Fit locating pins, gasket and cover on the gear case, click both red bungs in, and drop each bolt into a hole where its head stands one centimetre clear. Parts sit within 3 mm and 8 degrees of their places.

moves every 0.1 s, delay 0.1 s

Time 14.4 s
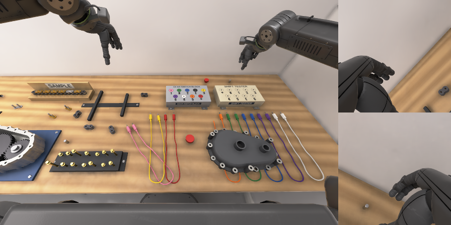C553 R585588383500600499526500596038t513513605i520562605m505565605r492534556l482532550e605539289 L449557352500600500484500401081t513510603i518411604m503410605r489410602l476412586e391520275 E500553

R499529512t500509500i500495500m500495500 L435509501500509500500e472527476
R500528510t500503500i500496500m500495500 L437512501500509500500e476526478
R500527507i500499500m500499500 L441515501500509500500e480526481
R500525505t501509498i500495499m500493498r500500499 L447519500500508501500e485523486
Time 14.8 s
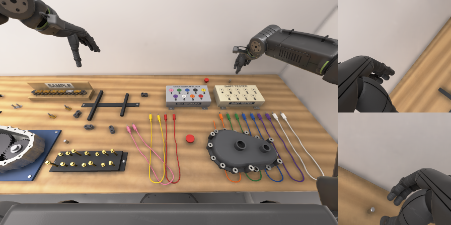C553 R585598387500600500526500596024t513521605i520557605m505558605r492534556l482532550e602543293 L426561353501600500473500404081t513510603i518411604m503410605r489410602l476412586e382530267 E500553

R500523503t500501500i500499500m500498500r500501500 L455522500501508501500e488521488
R501521502t500507498i500496499m500497499r500500499 L465525500500508501500e492517493
R501517501t499498501i500501501m500502501r500500501 L476523500500507500500
R501513500i500501500r500500501 L486519499500505500500
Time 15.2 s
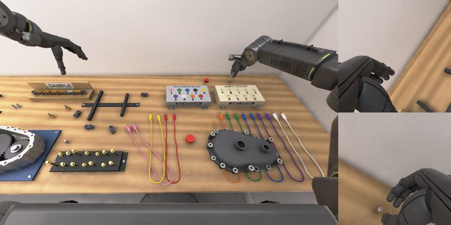C553 R585606389500600500526500596016t513526604i520554605m505555605r492534555l482532550e601547295 L413570354500600500463500407081t513510603i518411604m503410605r489410602l476412586e378537263 E500553

R500508499r500500501 L493512499
Rr500500499
Rr500500499
hold
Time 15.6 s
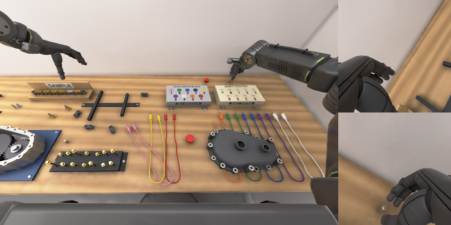C553 R585608389500600500526500596020t512523605i520556605m505556605r492534555l482532550e600548295 L411573354500600500461500408081t513510603i518411604m503410605r489410602l476412586e377538262 E500553

L501499499500501500500
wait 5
R501499499 L501499498
hold
L501499498
L501499498
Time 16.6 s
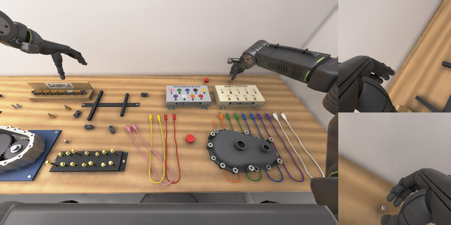C553 R585608389500600500526500596020t512523605i520556605m505556605r492534555l482532550e601548295 L411573353500600500460500408081t513510603i518411604m503410605r489410602l476412586e377538262 E500553

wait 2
R501503500
R502507502
R503513505
R503517506
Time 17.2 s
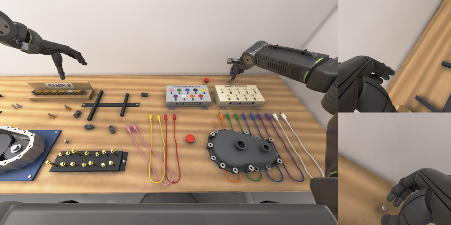C553 R586609390500600500526500596020t512523605i520556605m505556605r492534555l482532550e599549296 L411573353500600500460500408081t513510603i518411604m503410605r489410602l476412586e377538262 E500553

R503517505
R501512503t500504500i500498501m500497500e492505505
R501506500t500506500i500496501m500495500
Rt500506500i500495500m500495500
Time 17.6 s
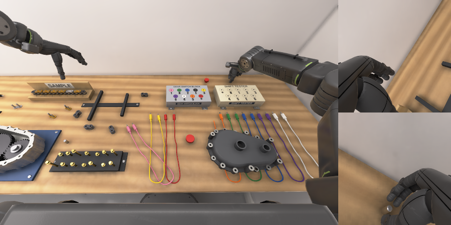C553 R586615392500600500526500596018t512525605i520555606m505555605r492534555l482532550e597551297 L411573353500600500460500408081t513510603i518411604m503410605r489410602l476412586e377538262 E500553

Rt500506500i500493500m500494500
Rt500506500i500493500m500495500
R500500499t500506500i500493500m500494500
R500499499t500501499i500494499
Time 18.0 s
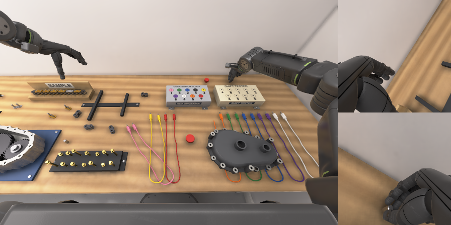C553 R587615392500600500526500596005t512531605i520548606m505548606r492534555l482532550e597551298 L411573353500600500460500408081t513510603i518411604m503410605r489410602l476412586e377538262 E500553

R500496499t501506497i499496498m500498498
R499491498t501512496i499496498m500496497r500500498l500501498
R497482497t502514495l501500498
R493473495500499500500i499495498r500500497l501500498
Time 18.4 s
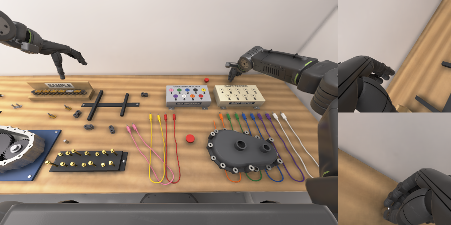C553 R586613392500600500526500596002t512532604i521546606m505547605r492534554l482533549e598550297 L411573353500600500460500408081t513510603i518411604m503410605r489410602l476412586e377538262 E500553

R485467492t501511496m499495497l500500498
R476465489500498500500m499494497r500500498l500500498
R464467485500498500500t501509497r500500498l500500498
R455470482500497500500e496479500
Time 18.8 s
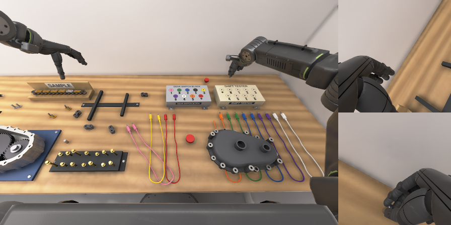C553 R580602389500600500525500597000t513534604i521546605m505548605r492533552l482533546e599544295 L411573353500600500460500408081t513510603i518411604m503410605r489410602l476412586e377538262 E500553

R447475478i498495498r500500498l500501498e493479501
R442479476499498500500e489480503
R438483474499498501500r500500498e486484506
R436486474499497501500e482485508
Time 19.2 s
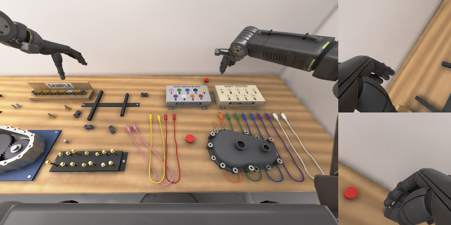C553 R561594382501600500522500597000t513534604i520545605m505548605r492533550l482534544e597537296 L411573353500600500460500408081t513510603i518411604m503410605r489410602l476412586e377538262 E500553

R435489473
R435491474500498500500
R436493474500498500500r500501499l500501499
R437495474500497500500e467491514
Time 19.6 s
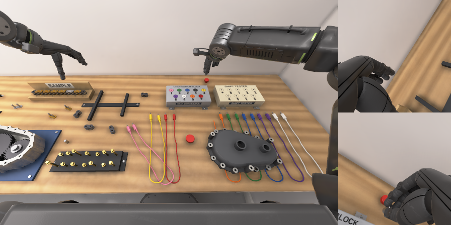C553 R538590373500600500520500598000t513534604i520546605m505548605r492533549l482534544e588533300 L411573353500600500460500408081t513510603i518411604m503410605r489410602l476412586e377538262 E500553

R440497475e466492513
R443499476500497501500e464492512
R449501478r499501499e464488509
R457502481499497500500e466488506
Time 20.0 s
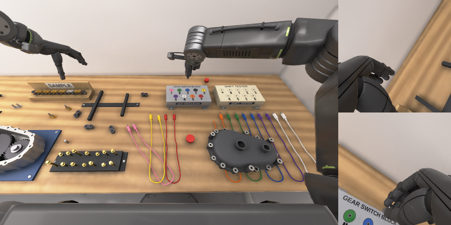C553 R517589365500600501517499599000t513534604i520546605m505548605r492534548l482535543e576529304 L411573353500600500460500408081t513510603i518411604m503410605r489410602l476412586e378538262 E500553

R469503486e474493505
R481503491500498500500e484498503
R491502495
R497501497500499501500
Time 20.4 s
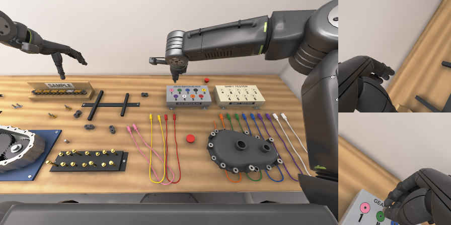C553 R506590360501600500514500599000t513534604i520546605m505548605r491535547l482535543e570527305 L411573353500600500460500408081t513510603i518411604m503410605r489410602l476412586e378538262 E500553

hold
R501499499
hold
hold
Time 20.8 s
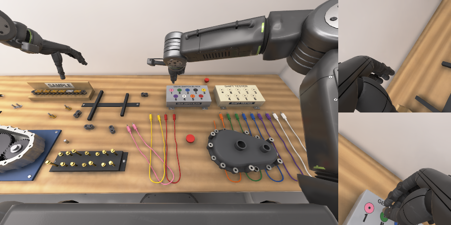C553 R505590360500600500513500599000t513534604i520546605m505548605r491535547l482535543e569527305 L411573353500600500460500408081t513510603i518411604m503410605r489410602l476412586e378538262 E500553

B499502500
B498507500
Rt500509497r500501500 B496513500
L499499498 B495519500
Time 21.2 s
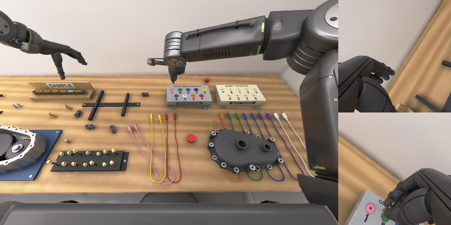C553 R505591360500600500513500599000t513534604i520545605m505548605r491535547l482535543e568527305 L411573353500600500460500408081t513510603i518411604m503410605r489410602l476412586e377538262 E500553

B493524500
B491529500
B490533500
B489538500
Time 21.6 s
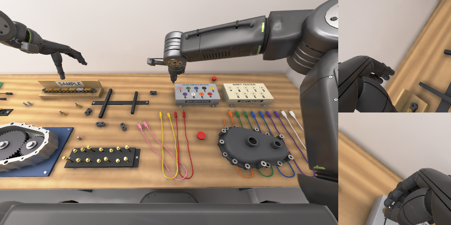C553 R505590360500600500513500599000t512534604i520545605m505548605r491536547l482535543e569527305 L411573353500600500460500408081t513510603i518411604m503410605r489410602l476412586e377538262 E500553

B488542500
B486546500
B485550500
B484554500
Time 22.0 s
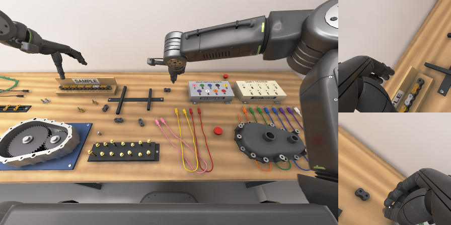C553 R505591360500600500513500599000t512534604i520545605m505548605r491536547l482535543e569527305 L411573353500600500460500408081t513510603i518411604m503410605r489410602l476412586e377538262 E500553

B483556500
B483558500
B482561499
B481563499
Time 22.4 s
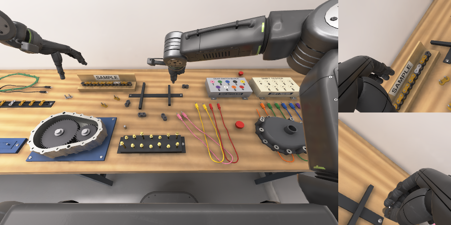C553 R505590360500600500513500599000t512534604i520545605m505548605r491536547l482535543e569527305 L411573353500600500460500408081t513510603i518411604m503410605r489410602l476412586e377538262 E500553

B481564500
B481564500
B481564500
B481564500
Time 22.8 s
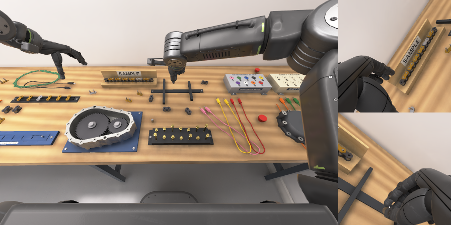C553 R505590360500600500513500599000t512534604i520545605m505548605r491536547l482535543e570527305 L411573353500600500460500408081t513510603i518411604m503410605r489410602l476412586e378538262 E500553

B481564500
B481563500
B482562500
B482560500
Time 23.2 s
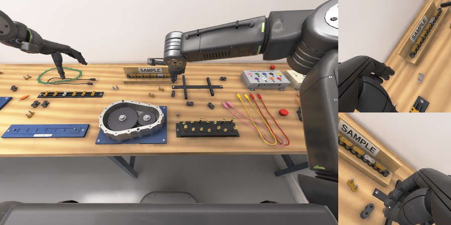C553 R505590360500600500513500599000t512534604i520545605m505548605r491536547l482535543e570527305 L411573353500600500460500408081t513510603i518411604m503410605r489410602l476412586e378538262 E500553

B483557500
B484554500
B485551500
B486547500
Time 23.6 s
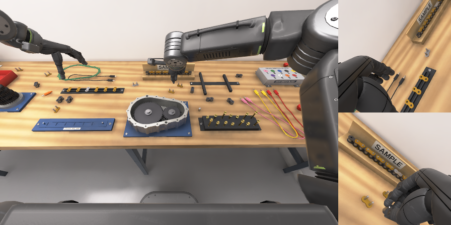C553 R506590360500600500513500599000t512534604i520545605m505548605r491536547l482535543e570527305 L411573353500600500460500408081t513510603i518411604m503410605r489410602l476412586e378538262 E500553

B487544500
B488540500
B489535499
B491530500
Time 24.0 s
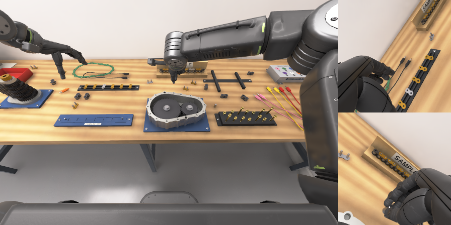C553 R506590360500600500513500599000t512534604i520545605m505548605r491536547l482535543e570527305 L412573353501600500460500408081t513510603i518411604m503410605r489410602l476412586e379538262 E500553

B493525500
B494520500
B495515500
B497510500
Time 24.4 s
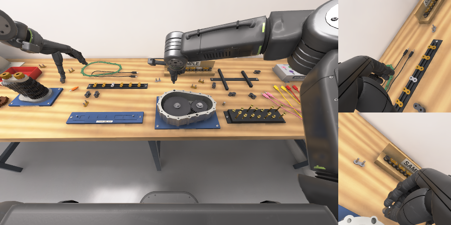C553 R506591360500600500513500599000t512534604i520545605m504548605r491536547l482535543e570527305 L412573353500600500460500408081t513510603i518411604m503410605r489410602l476412586e378538262 E500553

hold
hold
hold
hold
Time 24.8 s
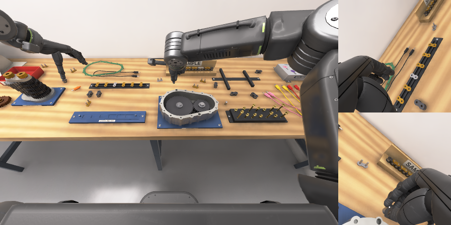C553 R506591360500600500513500599000t512534604i520545605m504548605r491536547l482535543e570527305 L411573353500600500460500408081t513510603i518411604m503410605r489410602l476412586e378538262 E500553

hold
hold
hold
hold
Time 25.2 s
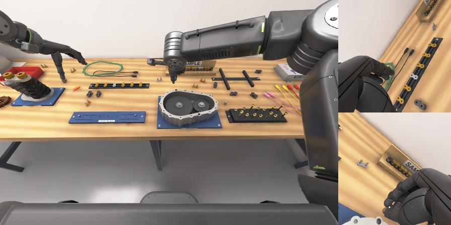C553 R505590360500600500513500599000t512534604i520545605m504548605r491536547l482535543e570527305 L411573353500600500460500408081t513510603i518411604m503410605r489410602l476412586e378538262 E500553

hold
R504503498
R507507498
R510513497500499500500
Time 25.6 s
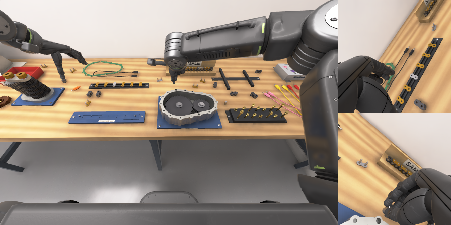C553 R506592360500600500513500599000t512534604i520545605m504548605r491536547l482535543e570527305 L411573353500600500460500408081t513510603i518411604m503410605r489410602l476412586e378538262 E500553

R511517497
R509516498
R506513499
R503507499
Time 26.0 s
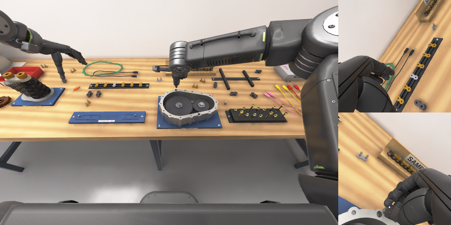C553 R509597360500600500512500599000t512534604i520545605m504548605r491536547l482535543e572530305 L411573353500600500460500408081t513510603i518411604m503410605r489410602l476412586e378538262 E500553

hold
hold
hold
R501500498501500500500
R500502497502500500500
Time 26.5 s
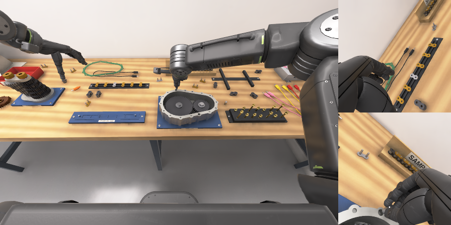C553 R509598360500600500513500599000t512534604i520545605m504548605r491536547l482535543e573531305 L411573353500600500460500408081t513510603i518411604m503410605r489410602l476412586e378538262 E500553

R500504496
R500506497
R500506498
R500506499
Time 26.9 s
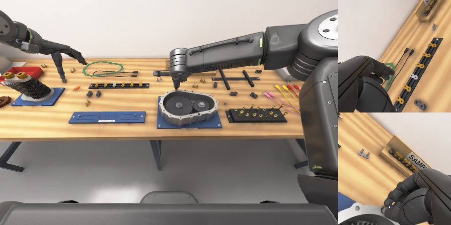C553 R509600359500600501513499599000t512534604i520545605m504548605r491536547l482535543e572531306 L411573353500600500460500408081t513510603i518411604m503410605r489410602l476412586e378538262 E500553

R501506499
hold
hold
hold
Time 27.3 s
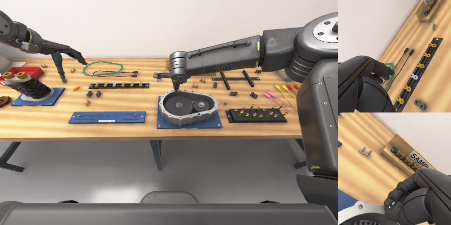C553 R509602359500600501512499599000t512534604i520545605m504548605r491536547l482535543e572532306 L411573353500600500460500408081t513510603i518411604m503410605r489410602l476412586e378538262 E500553

Rt500508497i498495498m500494497
Rt500504499i499497499m500497499
Rt500499500i501500500m500501500
Ri500501500
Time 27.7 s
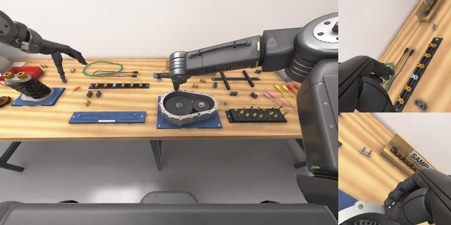C553 R509602359500600501512499599001t512533604i520545605m504548605r491536547l482535543e572532306 L411573353500600500460500408081t513510603i518411604m503410605r489410602l476412586e378538262 E500553

Rt500499500i500502500m500502500
Rt500498500i500503500m500502500
Rt500497500i500504500m500503500
Rt500493500i500508500m500507500r500499503l500499503
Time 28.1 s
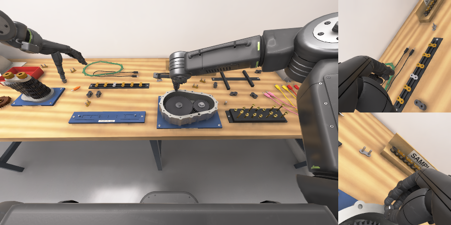C553 R509602359500600501513499599007t512531604i521549605m504551605r491536547l482535543e572532306 L411573353500600500460500408081t513510603i518411604m503410605r489410602l476412586e378538262 E500553

Rt501493500i499507500m501505500
Ri499504500m501502500r500497504l501498503
Rr500499505l501499503
R501497499l500499503
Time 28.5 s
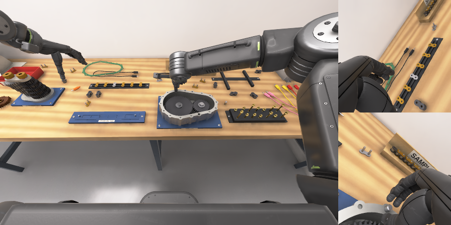C553 R509602359500600501513499599018t513524604i520555605m505555605r492533552l482533547e572532306 L411573353500600500460500408081t513510603i518411604m503410605r489410602l476412586e378538262 E500553

R501494499500499500500t500499500l500500502
R506489498500496500500r500500502l500500501e506493496
R512485497500490500500i500501500m500501500l501500501e517491492
R525485495500484500500t500499500r500500501e532492486
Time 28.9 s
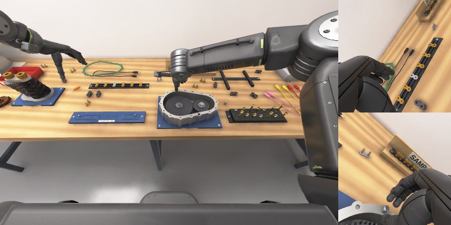C553 R510599359500600501508499600019t513524604i520555605m505555605r492533555l482533549e575530305 L411573353500600500460500408081t513510603i518411604m503410605r489410602l476412586e378538262 E500553

R538487493500480500500l500500501e546496480
R551491491500478500500e557502473
R559495490500478500500e562506466
R563499488499479500500e559510462
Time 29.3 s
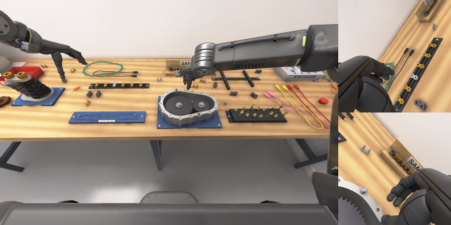C553 R526595356500600501482499598021t513523604i520556605m505556605r492534556l482533550e594530296 L411573353500600500460500408081t513510603i518411604m503410605r489410602l476412586e378538262 E500553

R565502488499480500500e554511459
R565505488499480500500
R564508489500480500500
R560512489500480500500
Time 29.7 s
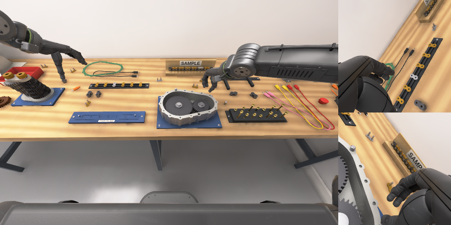C553 R548597353499600501458499591021t513523604i520556605m505556605r492534556l482533550e612535280 L411573353500600500460500408081t513510603i518411604m503410605r489410602l476412586e377538262 E500553

R556516490500480500500
R547519492500480499500
R537521493500481499500
R526520495500483499500
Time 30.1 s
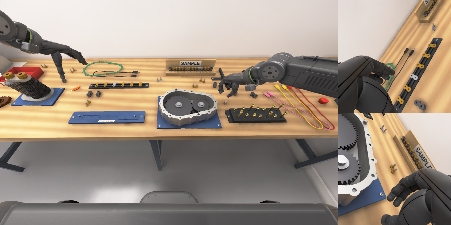C553 R566603350499600500438499578021t513523604i520556605m505556605r492534556l482533550e620543271 L411573353500600500460500408081t513510603i518411604m503410605r489410602l476412586e377538262 E500553

R515516497500487499500
R507510498500492499500
hold
R501501499500499500500
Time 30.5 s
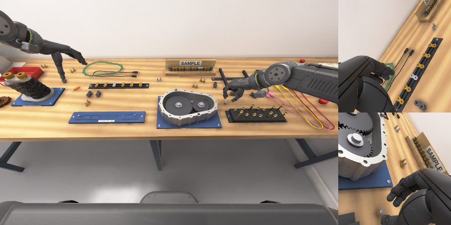C553 R570608349500600500429500570021t513523604i520556605m505556605r492534556l482533550e621546270 L411573353500600500460500408081t513510603i518411604m503410605r489410602l476412586e377538262 E500553

hold
hold
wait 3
R499500499
hold
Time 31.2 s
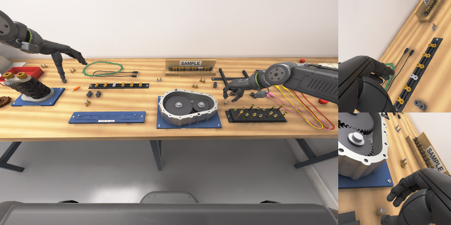C553 R570608349500600500429500570021t513523604i520556605m505556605r492534556l482533550e621546270 L411573353500600500460500408081t513510603i518411604m503410605r489410602l476412586e377538262 E500553

hold
hold
R500503500
R500507501
R499513502e496499507
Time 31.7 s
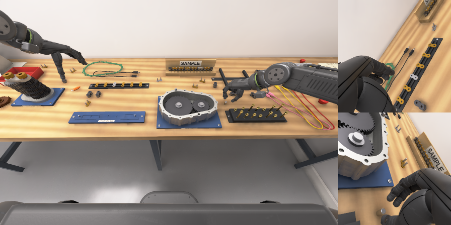C553 R570609349500600500429500570021t513523604i520556605m505556605r492534556l482533550e621547270 L411573353500600500460500408081t513510603i518411604m503410605r489410602l476412586e377538262 E500553

R498517502
R499516502
R500512501
hold
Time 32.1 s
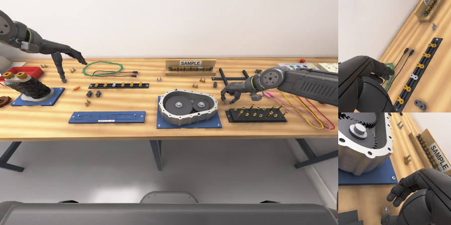C553 R569614350500600500429500570021t513523604i520556605m505556605r492534556l482533550e620547273 L411572353500600500460500408081t513510603i518411604m503410605r489410602l476412586e377538262 E500553

hold
hold
Rt500502500i500497500m500497500
Rt500505500i500495500m500495500
Ri500495500m500495500
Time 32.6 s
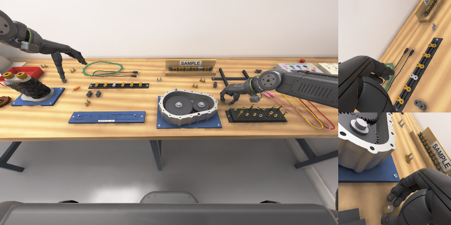C553 R569615351500600500429500570018t513524604i520555605m505555605r492534556l482533550e619547273 L411572353500600500460500408081t513510603i518411604m503410605r489410602l476412586e377538262 E500553

Rt500504500i500495500m500495500
Rt500504500i500495500m500495500
Rt500504500i500495500m500494500
Rt500504500i500494500m500494500
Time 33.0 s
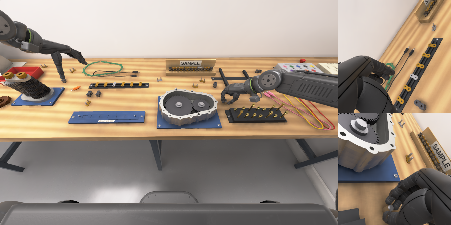C553 R569615350500600500429500570007t513529604i520548606m505548606r492534556l482533550e619547273 L411572353500600500460500408081t513510603i518411604m503410605r489410602l476412586e377538262 E500553

Rt500499500i500494500m500496500
Rt500504499i499498499m500498499
Rt501510497i499497498m500497498r500500498l501501498
Rt501513495i499497497m500497497
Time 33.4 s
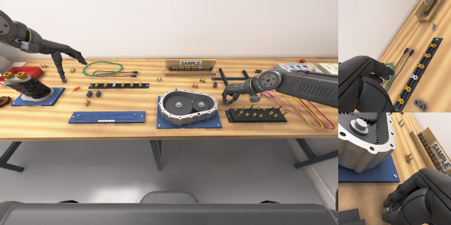C553 R569615351500600500429500570004t513529605i520544606m505545606r492534556l482533550e620547273 L411572353500600500460500408081t513510603i518411604m503410605r489410602l476412586e377538262 E500553

R500496499t501509497i500500498m500498498r500500497
R499491498500499500500i499498498l500500498
R497482497500498500500t501505498m499496498r500500498
R494475495500496500500r500500498l500500498
